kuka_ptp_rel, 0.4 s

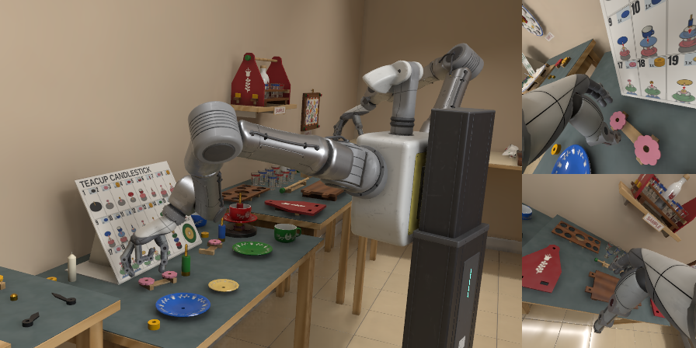R joints 7 144 -31 107 -22 29 156, 502 -486 331, 0 0 -100, 100 0 0, 104, tips 9 -10 133, 25 112 135, 7 113 135, -11 113 131. L joints 88 98 -125 131 40 -71 133, 480 533 53, 0 1 -100, -44 -90 -1, 62, tips 12 -12 134, 25 -90 135, 7 -90 135, -11 -44 71. Torso joints 558. Base. Camera -585 1363 570, 63 -76 -19, -76 -65 5

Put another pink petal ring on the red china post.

R: PTP_REL {A1 -0.01, A2 -0.05, A3 -0.05, A4 0.09, A5 -0.05, A6 -0.14, A7 0.00}
L: PTP_REL {A1 -6.72, A2 -1.44, A3 4.21, A4 -1.28, A5 -1.91, A6 0.99, A7 1.63}
L: GRIP(46.8)
L: SET_thumb({thumb_x 1.2, thumb_y -5.8, thumb_z 0.0})
L: SET_index({index_x 0.0, index_y 6.9, index_z 0.0})
L: SET_middle({middle_x 0.0, middle_y 6.9, middle_z 0.0})
SET_torso({t1 1.0})
